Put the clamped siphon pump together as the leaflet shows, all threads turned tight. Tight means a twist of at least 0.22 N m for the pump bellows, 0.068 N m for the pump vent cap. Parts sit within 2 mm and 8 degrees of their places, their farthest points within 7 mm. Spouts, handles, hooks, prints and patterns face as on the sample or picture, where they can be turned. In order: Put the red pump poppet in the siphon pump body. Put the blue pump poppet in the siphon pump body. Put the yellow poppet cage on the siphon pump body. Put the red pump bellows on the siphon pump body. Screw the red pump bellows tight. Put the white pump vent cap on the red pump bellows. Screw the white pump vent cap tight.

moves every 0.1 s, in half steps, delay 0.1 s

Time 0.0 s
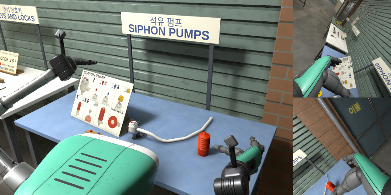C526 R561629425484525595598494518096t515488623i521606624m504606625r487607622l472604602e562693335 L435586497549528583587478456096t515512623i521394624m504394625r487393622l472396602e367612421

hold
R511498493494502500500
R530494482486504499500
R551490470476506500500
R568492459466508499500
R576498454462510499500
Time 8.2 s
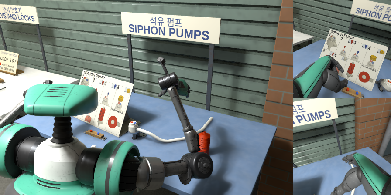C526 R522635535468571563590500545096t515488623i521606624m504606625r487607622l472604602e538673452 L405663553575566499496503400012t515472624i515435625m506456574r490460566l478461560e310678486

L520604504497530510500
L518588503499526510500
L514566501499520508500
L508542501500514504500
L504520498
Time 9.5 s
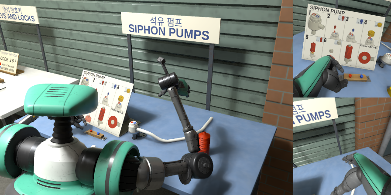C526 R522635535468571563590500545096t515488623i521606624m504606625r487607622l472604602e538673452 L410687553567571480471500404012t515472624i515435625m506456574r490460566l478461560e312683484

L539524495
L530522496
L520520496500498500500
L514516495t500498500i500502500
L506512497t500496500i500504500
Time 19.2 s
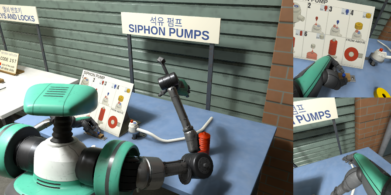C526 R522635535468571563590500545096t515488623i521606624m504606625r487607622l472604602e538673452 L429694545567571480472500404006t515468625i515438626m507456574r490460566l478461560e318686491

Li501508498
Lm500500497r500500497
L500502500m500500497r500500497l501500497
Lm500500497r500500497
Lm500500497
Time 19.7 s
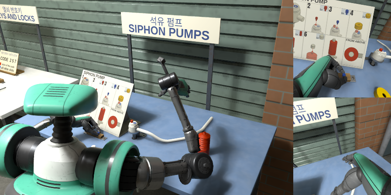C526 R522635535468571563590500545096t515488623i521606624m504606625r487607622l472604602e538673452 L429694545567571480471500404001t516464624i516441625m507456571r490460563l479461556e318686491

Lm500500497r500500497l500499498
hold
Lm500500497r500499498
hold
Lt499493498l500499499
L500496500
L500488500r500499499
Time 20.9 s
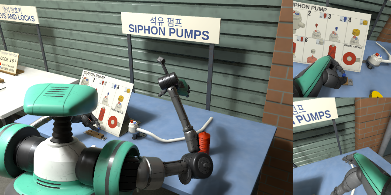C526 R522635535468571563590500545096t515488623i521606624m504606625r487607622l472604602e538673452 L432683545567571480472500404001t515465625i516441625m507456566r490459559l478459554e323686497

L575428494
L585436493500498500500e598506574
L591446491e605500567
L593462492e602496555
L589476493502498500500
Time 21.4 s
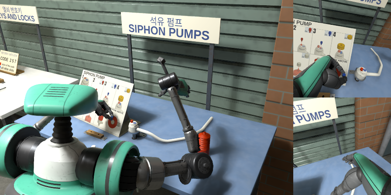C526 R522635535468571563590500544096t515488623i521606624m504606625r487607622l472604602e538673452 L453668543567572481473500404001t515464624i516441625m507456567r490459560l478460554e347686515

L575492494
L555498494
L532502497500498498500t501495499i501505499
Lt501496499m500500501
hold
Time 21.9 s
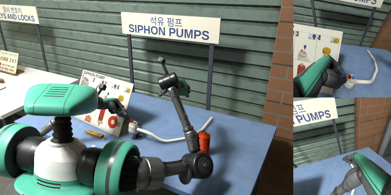C526 R522635535468571563590500545096t515488623i521606624m504606625r487607622l472604602e538673452 L466667542567572482474500403001t515464624i516441625m507456567r490459560l478460554e358685519

Lt500496499
hold
hold
hold
hold
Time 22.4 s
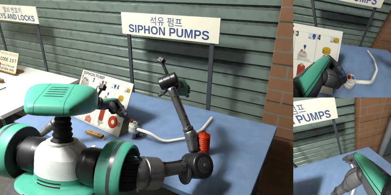C526 R522635535468571563590500545096t515488623i521606624m504606625r487607622l472604602e538673452 L466668542568571482474500403001t515465625i516441626m507456568r490459560l478460554e358685519

L521500494
L541500485
L552502482
L547504484
L531512489
L514518495
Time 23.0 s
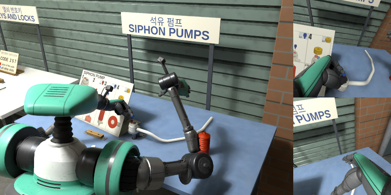C526 R522635535468571563590500544096t515488623i521606624m504606625r487607622l472604602e538673452 L474668539567572482474500403001t515465625i516441626m507456568r490459560l478460554e365684520

L502520498
L500514500
L500512498
L500510500
L498510500
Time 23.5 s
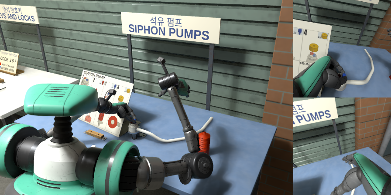C526 R522635535468571563590500545096t515488623i521606624m504606625r487607622l472604602e538673452 L476672538568571482474500403001t515465625i516441626m507456568r490459560l478460554e366686519

L498508500
L500506498
hold
hold
Lt501498499i500502499
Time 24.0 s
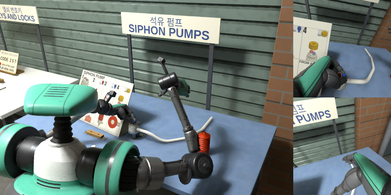C526 R522635535468571563590500545096t515488623i521606624m504606625r487607622l472604602e538673452 L476674538568571482474500403001t515465625i516442626m507456568r490459560l478460554e365687518

L500502500500498500500t500499500i499500500
Lt500501500i500499500
Lt500502500i500498500
Lt500502500i500497500
Lt500503500i499496500
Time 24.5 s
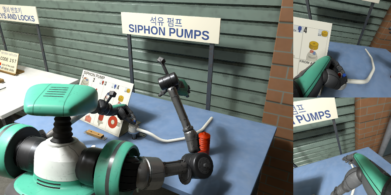C526 R522635535468571563590500545096t515488623i521606624m504606625r487607622l472604602e538673452 L476674538568571483475501403003t515467625i516441625m507456568r490459560l478460554e365687518

L500500500t500504500i499493501m500500502r500500502l500500502
L498496500t500502500i499494501e506504499
L496478500t500506500i499488501r500501504l500500502
L488462495500502500500t500511500i499484500m499500502l500500502
L459464481500506502500t500516500i500484500m499500502r500501503
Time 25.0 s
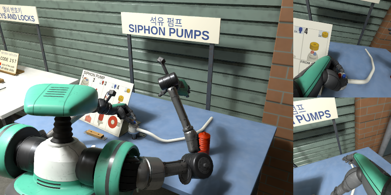C526 R522635535468571563590500545096t515488623i521606624m504606625r487607622l472604602e538673452 L476672538568571483475500403013t515472625i515432626m507456570r490460563l478460556e366687518

L426484468500508502500l500500502
L409510460500512502500i500496500m500501503r500500502
L407530460502516502500l501501502e399520460
L411546461502520504500e394518447
L417554463501522506500m500500501e393510439
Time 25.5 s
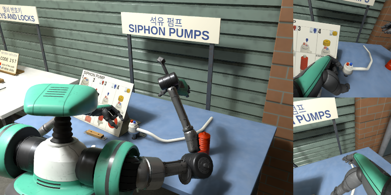C526 R522635535468571563589500545096t515488623i521606624m504606625r487607622l472604602e538673452 L455674529564573476464501407033t515487625i515419626m506457574r490460566l479461560e345689512

L428556468501524506500t500501500
L440554475501524506500
L457544482500520504500
L473532490500514502500
L487518493
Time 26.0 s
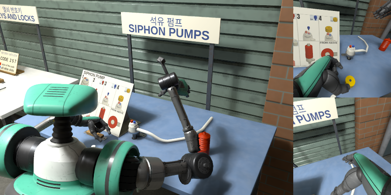C526 R522635535468571563590500545096t515488623i521606624m504606625r487607622l472604602e538673452 L441686523556576467449500414034t515487625i515419626m506457574r490460566l479461560e326687500

hold
hold
hold
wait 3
L515510491
L527520484
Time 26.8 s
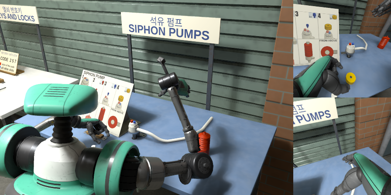C526 R522635535468571563590500545096t515488623i521606624m504606625r487607622l472604602e538673452 L440687523556576466448500415034t515487625i515419626m506457574r490460566l479461560e325687499

L532524481
L525522486
L517522489
L511522493
L506520495
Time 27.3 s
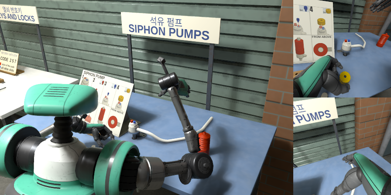C526 R522635535468571563590500545096t515488623i521606624m504606625r487607622l472604602e538673452 L447693519556576466448500415034t515487625i515419626m506457574r490460566l479461560e330692499

L504518496t500497500i500503500
L502512498t500495500i500505500
Li500505500
L500500500t500495500i500506500
Lt500495500i500506500
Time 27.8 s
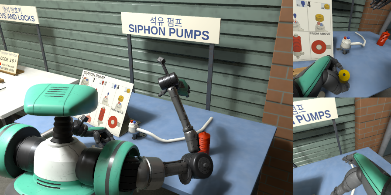C526 R522635535468571563590500545096t515488623i521606624m504606625r487607622l472604602e538673452 L447696519556576466448500415028t515483625i515424626m506457574r490460566l479461560e330693499

Li500506500
L500500500t500495500i500506500
Lt500497499i500503499
Lt500493498i500507498m500500499r500500498l500500499
Lt500489497i501511497m500500497r500500497l500500497
Lt501488498i502512498l501500497
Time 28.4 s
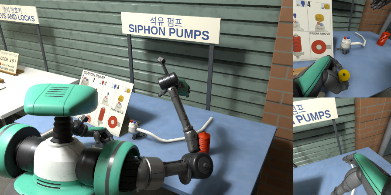C526 R522635535468571563590500545096t515488623i521606624m504606625r487607622l472604602e538673452 L447696519556576466448500415021t515479624i515429625m506457573r490460565l479461559e330693499

Li502512498m500500497r500500497
Lm500500497r500500497l501499497
Lm500500497
Lm500500497r500500497
Lm500500497r500500497l500500498
L500484500
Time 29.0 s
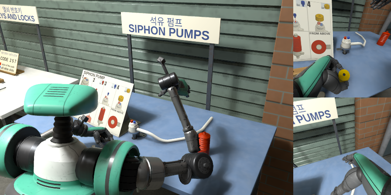C526 R522635535468571563590500545096t515488623i521606624m504606625r487607622l472604602e538673452 L447696519556576466448500415021t515479624i516430626m506457568r491460560l479460554e330693499

L500460500m500500497r499499497l500500498
L505430508500494500500
L514408521500484500500
L523404534500472500500t502488498m500499498r500499499l500499499
L527414542500464500500
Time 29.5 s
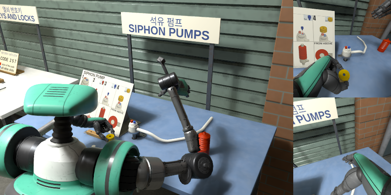C526 R522635535468571563590500544096t515488623i521606624m504606625r487607622l472604602e538673452 L449681522558576470454500411021t515479624i516430626m506457565r490460557l479460552e335690505

L530430547500462500500e580478555
L530442549500460500500m500499499r500498499l500499499e580476547
L530460547500460500500
L529478543502462500500
L523492534502470500500
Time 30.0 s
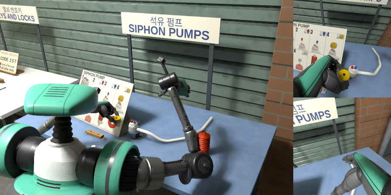C526 R522635535468571563590500544096t515488623i521606624m504606625r487607622l472604602e538673452 L457667534565576491486499401022t516479624i516430626m506455563r490457556l478458551e354684518

L516500525502478500500
L509502517500486500500
hold
L500500500500498500500
hold
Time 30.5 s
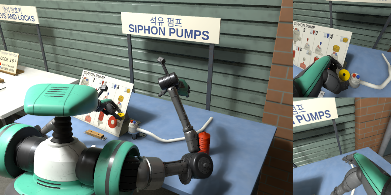C526 R522635535468571563590500545096t515488623i521606624m504606625r487607622l472604602e538673452 L460667539565576500500500400022t516479624i516430626m506455563r490457556l478458551e361682521

L500498500
L500498500
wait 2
L522502500e513488507
L546504500e529476514
L562504499e545476516
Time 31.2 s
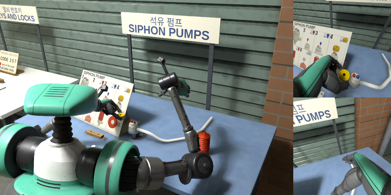C526 R522635535468571563590500545096t515488623i521606624m504606625r487607622l472604602e538673452 L461667539565576500501500400022t516479624i516430626m506455563r490457556l478458551e362681521

L562504499
L546510500
L528516500
L510520501
L504522498
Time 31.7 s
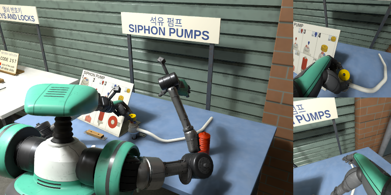C526 R522635535468571563590500545096t515488623i521606624m504606625r487607622l472604602e538673452 L474669539565576500501500400022t516479624i516430626m506455563r490457556l478458551e371678523

L500518500
L500514498
L498510500
L498510500
hold
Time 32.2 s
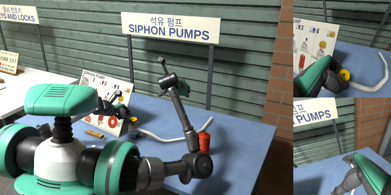C526 R522635535468571563590500545096t515488623i521606624m504606625r487607622l472604602e538673452 L475674539565576500500500400022t516479624i516430626m506455563r490457556l478458551e370680522

hold
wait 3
Rr500499500
Ri501500500m501500500r500480501l501492504
Ri502500500m502500500r501448487l503463506
Rr502436457l507439486
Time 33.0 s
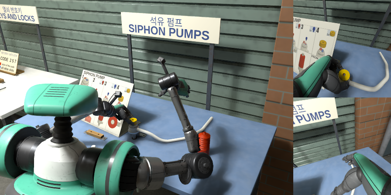C526 R522635535468571563590500545096t515488623i522605624m505606625r488584622l473593607e538673452 L475674539565576500501500400022t516479624i516430626m506455563r490457556l478458551e369681522

Ri502500500r502456447l507444457
Rr502484459l505472452 L500500498
Rr501498485l501496470
Rr500500498l500500493
R502498498t500502501i500494501m500497500r500500497l500500497 Lt501491499i501509498
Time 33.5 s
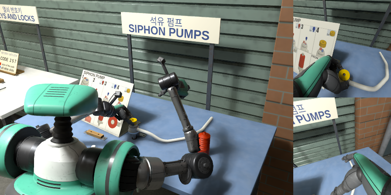C526 R522635535468571563590500545096t515488623i524605624m506606625r490540569l479539561e538673452 L475674539565576500501500400022t516479624i516430626m506455563r490457556l478458551e369681522

R511496489494494496500t500508501i500489501m500492500l500500498e513484483 L500498500500498500500t500497500i500503500
R524496480489490489500t500511501i500486501m500488500e527468464 Lt500501500i500499500
R537496467483484483500t500512501i500488500m500488500e537454445 Lt500501500
R545500460478480480500t500512500i500496500m500488500e533458443 Lt500502500i500498500
R552506456476478478500t500505500i500496500m500495500e527464444 Lt500502500i500498500
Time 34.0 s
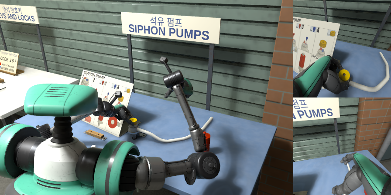C526 R527635530470579554585497552077t515500624i524589626m506593625r490540566l479539560e542667446 L475674539565576501501500400024t515481625i515428626m506455563r490457556l478458551e370681522

R554514456476478478500t500505500i500497500m500495500e523468440 Lt500505500i500493500m500501502r500501501l500501501
R552524454476478478500t500504500e519474437 Lt500506500i500492500m500501505r500503503
R552530454476478478500t500516500i499493500m500493499r500500498l500500498 L500494500t500504500m500500506r500502506l501502505
R550538456476478478500t500503500i500499500m500498500r500500499l501500500 L500476498m500500506r500501504l500501504
R548544458474478478500t500498500i500501500m501500500l500500501 L494454500m500500506r500500503l501501506
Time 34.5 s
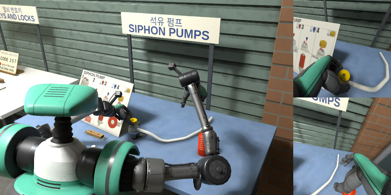C526 R541641518479593530573495568057t515513625i523584626m506585625r490540566l479539559e548660431 L475674539565576501501500400034t515486625i515420626m506456568r490460560l478460554e370681522

R548554458474478476500r500500501l500500501 L471434506500496500500m500501505r500500502e487452517
R550562456476478476500 L447424512500492498500m500501504l501501504e466446517
R548568456478480478500 L426420516500488498500r500500502l500500502e455450512
R542570459480482480500 L420426515500488498500r500500502l500500501e445448509
R533558471483486485500 L416430517500486498500r500500502e439450505
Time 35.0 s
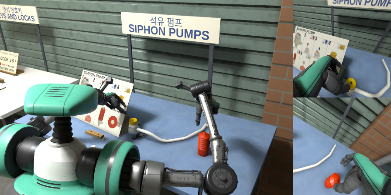C526 R554657506494600507558498581064t515507625i524586626m507586625r490540566l478539560e549657414 L464657542566575505507500400034t515487625i515419626m506457574r490460563l479461559e365671525

R520540480489490491500 L412438519500486498500r500500502
R509518491 L408446520500484498500
R502506496 L404454522500484498500
R500500500500500500500 L402458522500484498500e420470477
L400462522500484498500e416470471
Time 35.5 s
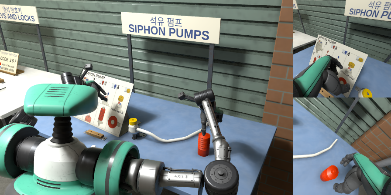C526 R558664503499600500553500585064t515507625i524586626m507586625r490540566l478539560e547645402 L441643548566574514520500402034t515487625i515419626m506457574r490460566l479461559e350662525

L398464522502482496500
L396472521500482498500
L396478521500482498500
L396486521500482498500
L404492520502484498500
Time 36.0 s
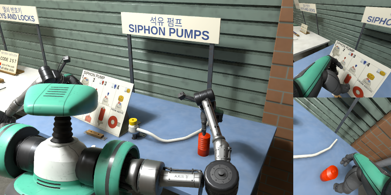C526 R558664503500600500553500585064t515507625i524586626m507586625r490540566l478539560e547645402 L415636554565572525535500406034t515487625i515419626m506457574r490460566l479461559e330657516

L414496519500486498500
L435500515500490498500
L455502510500492500500
L478500504
L492498501500498500500
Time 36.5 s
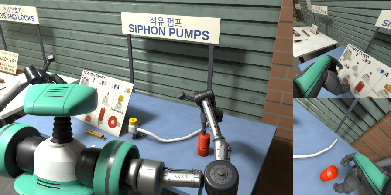C526 R558664503500600500553500585064t515507625i524586626m507586625r490540566l478539560e547645402 L398635558563571531544500410034t515487625i515419626m506457574r490460566l479461559e315656502

hold
hold
R493512509
R487526517
R487536517
R491536509
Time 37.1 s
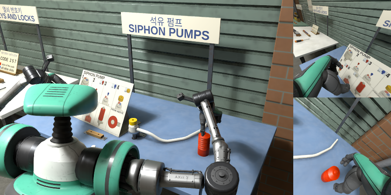C526 R556667504499600500553500585064t515507625i524586626m507586625r490540566l478539560e547649404 L397635558563571531545500410034t515487625i515419626m506457574r490460566l479461559e314655502

R496536504
R498536500
R500532500
R500528500500498500500t500503500i500498500m500497500
R500518500t500505500i500496500m500495500
